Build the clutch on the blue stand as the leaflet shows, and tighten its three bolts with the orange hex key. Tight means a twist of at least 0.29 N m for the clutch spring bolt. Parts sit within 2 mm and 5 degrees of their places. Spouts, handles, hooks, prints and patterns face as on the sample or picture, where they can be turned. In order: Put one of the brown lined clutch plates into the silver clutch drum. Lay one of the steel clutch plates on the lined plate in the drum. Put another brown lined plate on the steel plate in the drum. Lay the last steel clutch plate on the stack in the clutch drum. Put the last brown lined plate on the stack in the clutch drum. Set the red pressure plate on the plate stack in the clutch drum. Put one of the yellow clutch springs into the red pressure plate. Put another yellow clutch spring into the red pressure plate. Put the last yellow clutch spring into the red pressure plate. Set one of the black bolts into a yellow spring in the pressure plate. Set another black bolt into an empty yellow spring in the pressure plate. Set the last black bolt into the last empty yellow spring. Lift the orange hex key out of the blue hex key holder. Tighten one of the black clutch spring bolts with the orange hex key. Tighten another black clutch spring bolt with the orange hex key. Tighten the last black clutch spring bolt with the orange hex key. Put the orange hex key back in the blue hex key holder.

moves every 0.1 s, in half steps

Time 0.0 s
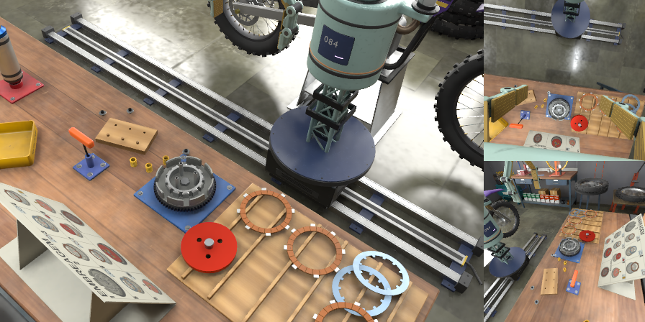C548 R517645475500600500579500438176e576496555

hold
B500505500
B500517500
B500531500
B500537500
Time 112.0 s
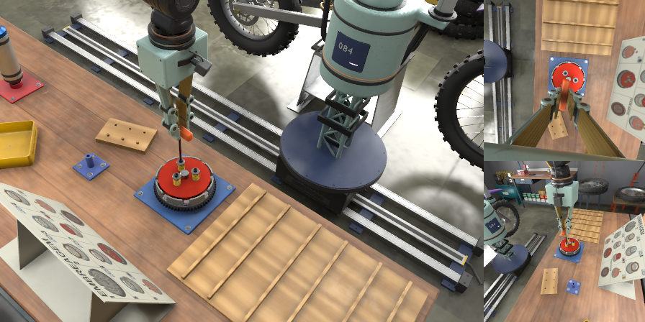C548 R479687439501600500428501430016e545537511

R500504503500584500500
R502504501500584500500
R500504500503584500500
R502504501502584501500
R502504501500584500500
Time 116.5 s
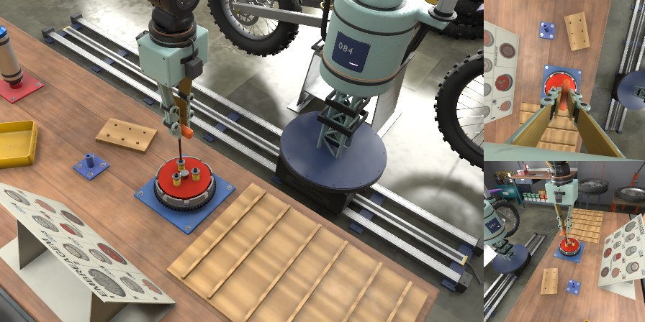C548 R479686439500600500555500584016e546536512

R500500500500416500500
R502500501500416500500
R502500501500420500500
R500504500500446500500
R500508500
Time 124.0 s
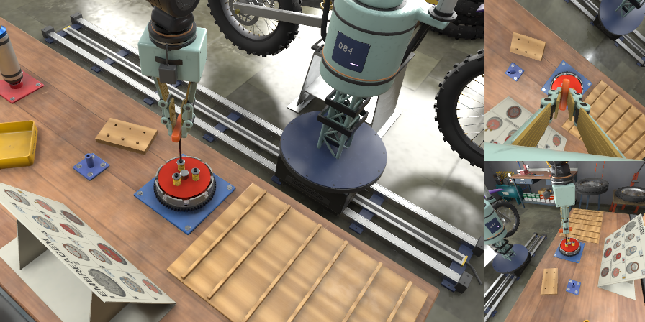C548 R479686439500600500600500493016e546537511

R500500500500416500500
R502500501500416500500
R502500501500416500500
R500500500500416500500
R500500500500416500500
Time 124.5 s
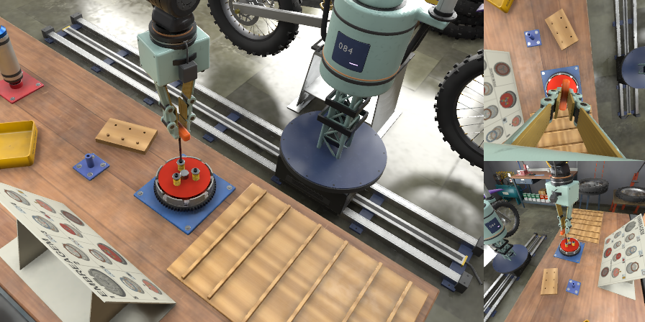C548 R479686439500600500577500564016e546537511

R500500500500416500500
R502500501500416500500
R500498500500416500500
R500500500500416500500
R500500500500420500500
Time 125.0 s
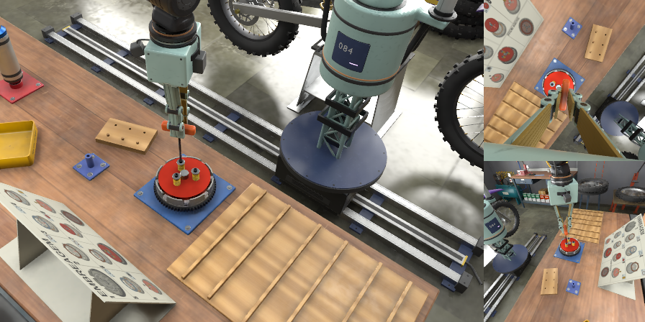C548 R479686439500600500512500599016e546536511

R500506500500446500500
R500508500
R500508500500496500500
hold
hold
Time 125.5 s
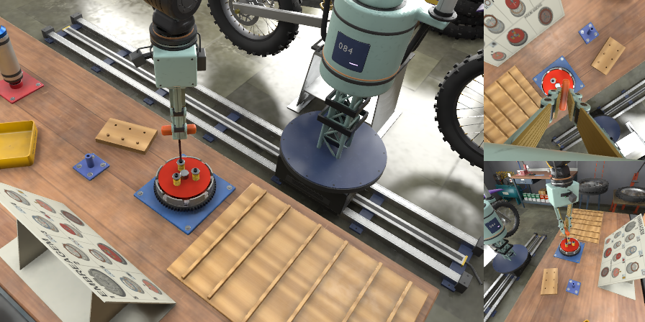C548 R479687439500600500487500599016e546537511

R500500500500534500500
R500500500500566500500
R500500500500582500500
R500500500500584500500
R500500500500584500500
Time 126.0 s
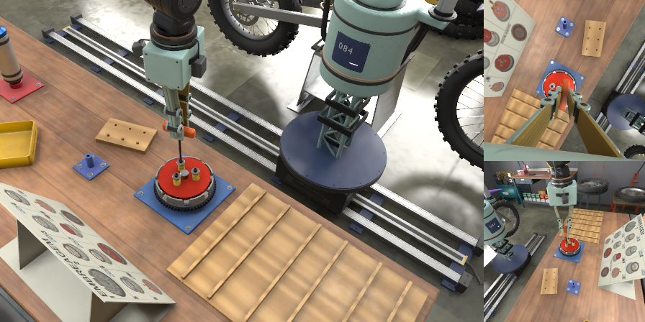C548 R479687439500600500539500592016e546537511

R500500500500584500500
R500500500500584500500
R500502500501584498500
R500502500501584498500
R500502500500584500500
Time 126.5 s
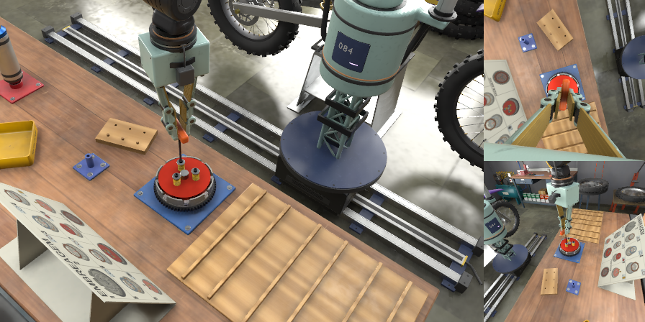C548 R479687439500600500592500540016e546537511

R500502500500584500500
R500502500500584500500
R497504500500584497500
R499504502498584499500
R499504502500584500500
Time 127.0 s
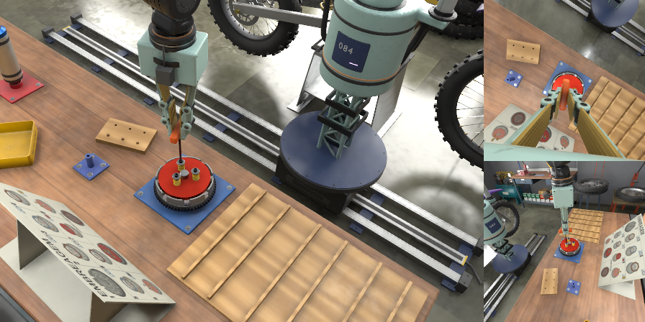C548 R479687439500600500594500466016e545537511

R500504500502584501500
R500504500500584500500
R500504500500584500500
R500504500498584499500
R500504500500584500500
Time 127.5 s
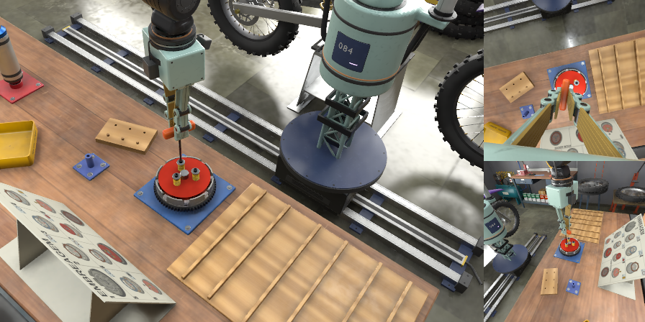C548 R479687439500600500545500411016e545537511

R500504503500584500500
R500504500500584500500
R500504500501586498500
R500504500500586500500
R500504500500584500500
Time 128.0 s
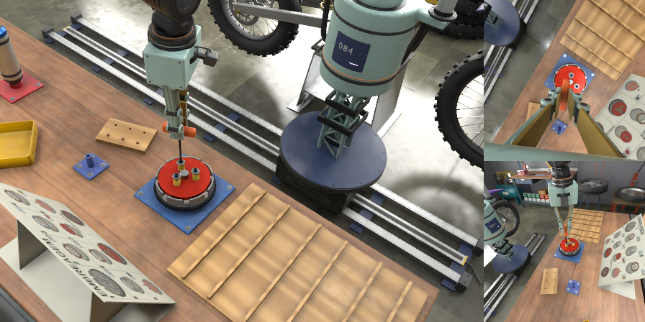C548 R479687439500600500471500404016e545537511

R502504501500584500500
R502504501500584500500
R500504500500584500500
R500504500500584500500
R500504500500584500500
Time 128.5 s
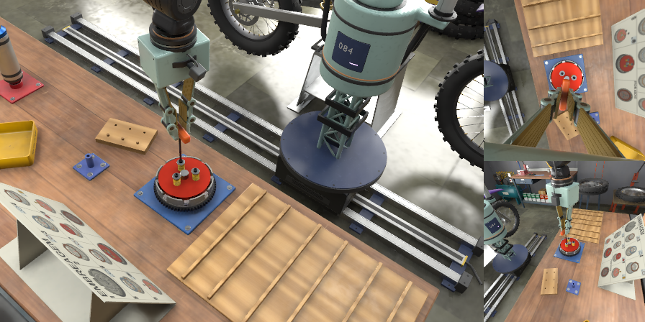C548 R479687439500600500413500451016e545537511

R502504501500584500500
R502504501500584500500
R500504500500584500500
R500504500500584500500
R500504500500582500500
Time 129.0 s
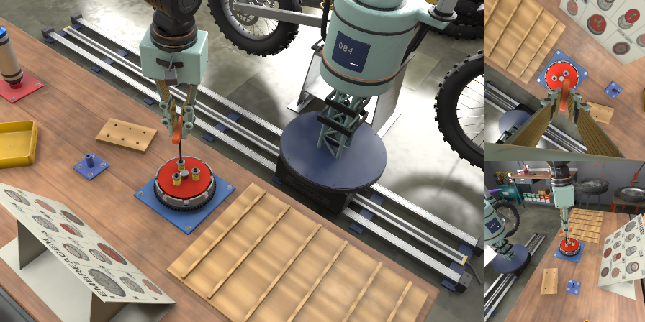C548 R479688439500600500403500524016e546537511

R500504500500554500500
R500504500500522500500
hold
hold
R500498500
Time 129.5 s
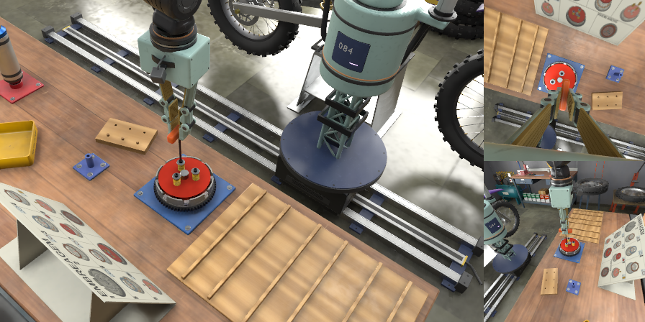C548 R479688439500600500412500547016e546537511

R500492500500494500500
R500490500500466500500
R500494500500436500500
R500500500500418500500
R497500500500416500500
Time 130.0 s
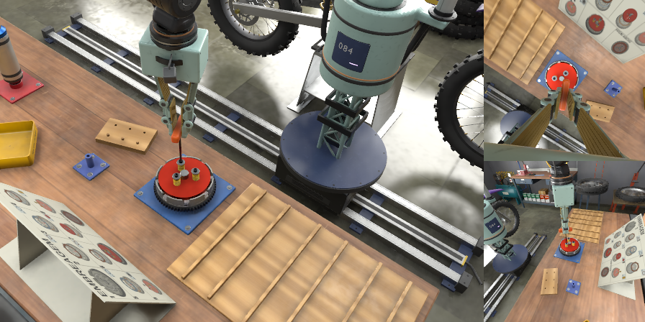C548 R479686439500600500401500510016e546536512

R497498500500418500500
R500498500500418500500
R500500500500416500500
R500500500500416500500
R498500499500416500500
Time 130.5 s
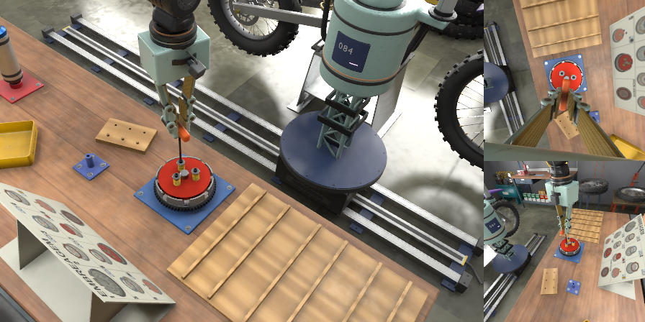C548 R479686439500600500420500440016e546536512

R500500500500416500500
R500500500500416500500
R500500500500416500500
R498500499500416500500
R500500500500416500500
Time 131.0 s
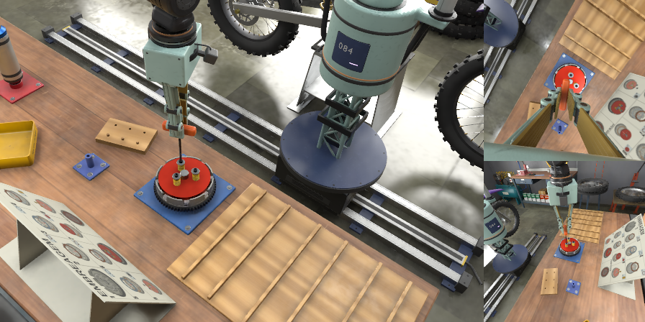C548 R479686439500600500484500401016e546536512

R500500500500416500500
R500500500500416500500
R500500500502416501500
R500500500502416501500
R501500498500416500500
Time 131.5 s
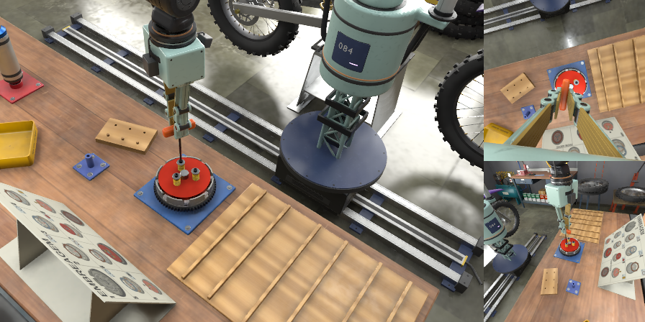C548 R479686439500600500556500417016e546537512

R501500498500416500500
R500500500500416500500
R500500500500416500500
R500500500500416500500
R500500500500416500500
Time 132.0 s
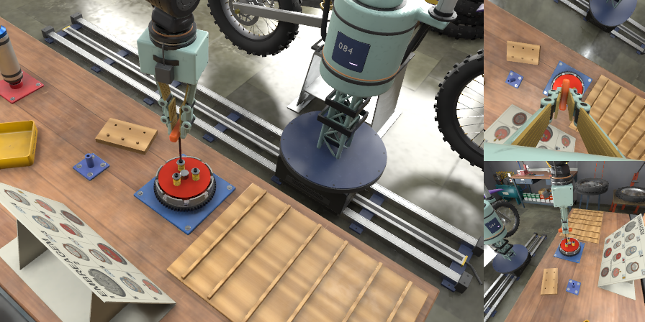C548 R479686439500600500598500479016e546537512

R500500500500416500500
R500500500500416500500
R500500500500416500500
R502500501500416500500
R500500500500416500500
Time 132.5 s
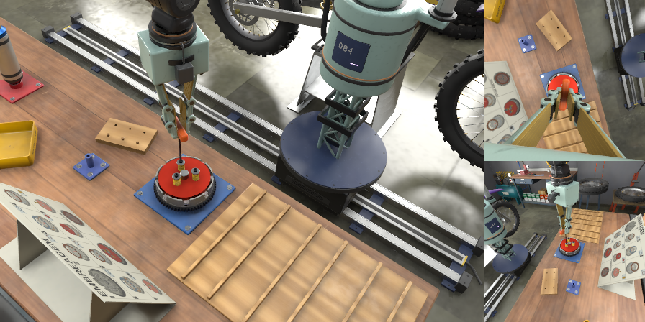C548 R479686439500600500586500552016e546537512

R500500500500416500500
R500500500500416500500
R502500501500416500500
R500500500500416500500
R500500500500416500500
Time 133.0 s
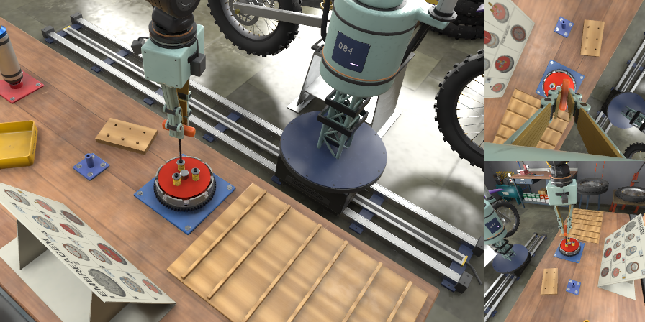C548 R479686439500600500526500596016e546537512

R500500500500420500500
R500504500500446500500
R500508500
R500510500
R500506500500500500500
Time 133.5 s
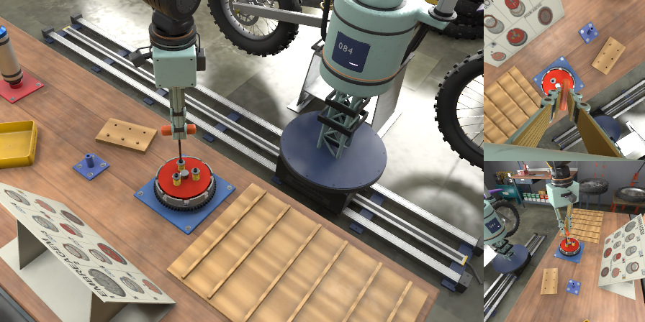C548 R479688439500600500488500599016e545537511

hold
R500502500
R500502500500504500500
R500502500500530500500
R500502500500562500500
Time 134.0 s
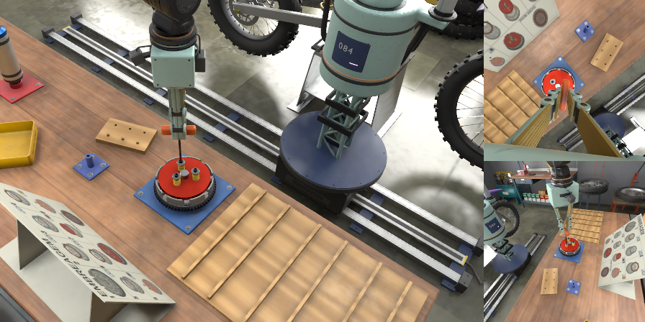C548 R479688439500600500501500600016e545537511

R500502500500580500500
R500502500500586500500
R500502500500586500500
R500502500500584500500
R500502500500584500500
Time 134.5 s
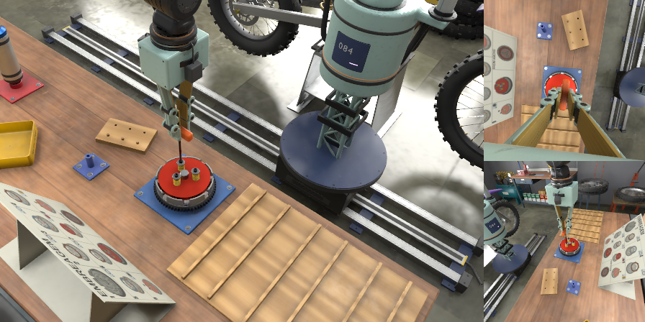C548 R479688439500600500570500571016e546537511

R500502500500584500500
R498502499500584500500
R498502499500584500500
R498502499500584500500
R500504500500584500500
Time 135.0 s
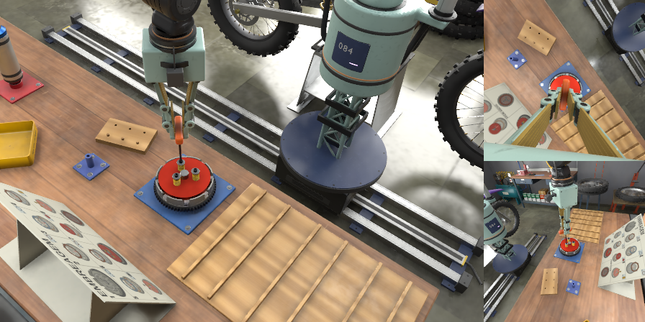C548 R479688439500600500600500504016e545537511

R500504500500584500500
R500504500500584500500
R500504500500584500500
R499504502500584500500
R499504502498586499500
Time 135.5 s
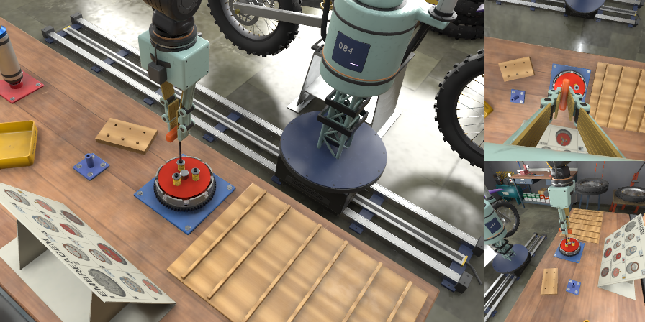C548 R479688439500600500575500434016e545537511

R499504502498586499500
R502504501500584500500
R500504500500584500500
R500504500500584500500
R500504500500584500500
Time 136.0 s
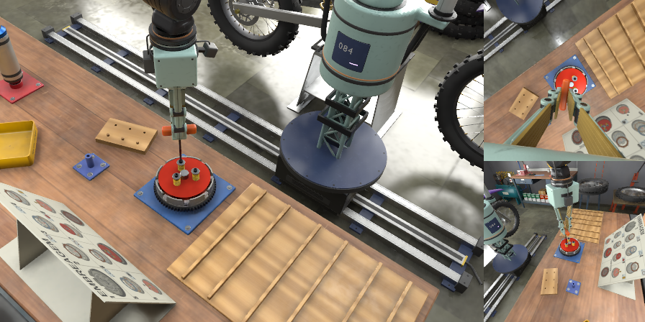C548 R479688439500600500509500400016e545537511

R500504500500584500500
R500504500500584500500
R502504501500584500500
R500504500500584500500
R500504500500584500500
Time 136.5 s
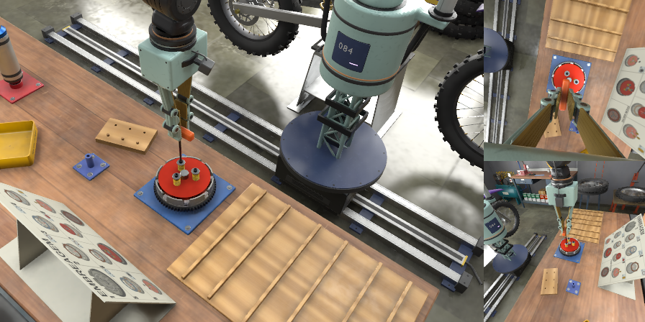C548 R479688439500600501438500422016e545537511

R500504500500584500500
R502504501499584502500
R500504500500584500500
R500504500500586500500
R500504500498586499500
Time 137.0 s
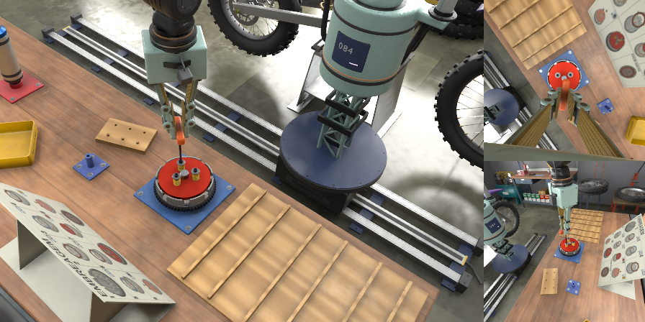C548 R479688439500600500401500487016e545537511

R500504500500584500500
R500504500500584500500
R500504500500582500500
R500504500500556500500
R502504501500524500500
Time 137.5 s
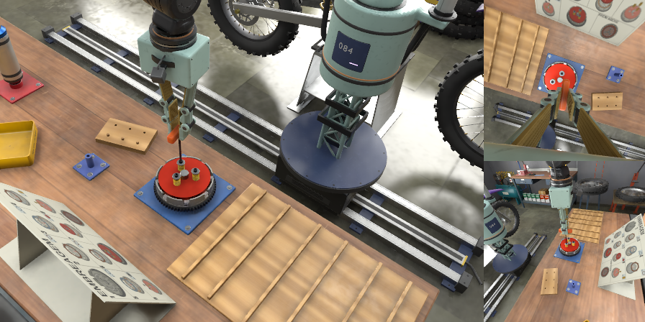C548 R479688439500600500412500547016e545537511

hold
R500504500500500500500
hold
hold
R500500500
